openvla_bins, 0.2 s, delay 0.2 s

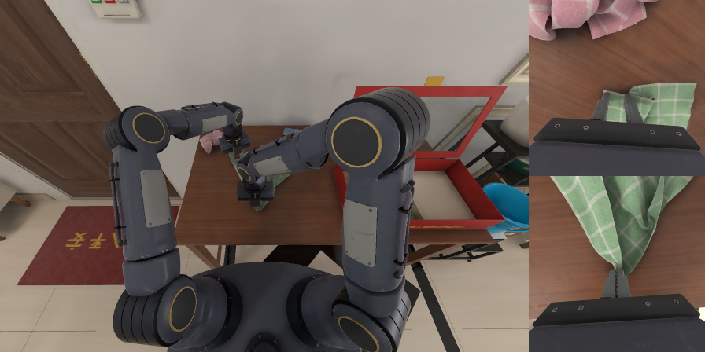R -27 102 693, 0 58 81, 100 0 0, 2. L -113 -72 832, 0 58 81, 92 -33 23, 27. Base. Head 0 54. Camera 650, 0 -58 -81

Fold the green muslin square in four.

128 128 128 128 128 128 3 128 129 129 128 128 128 62 128 128 128 128 128
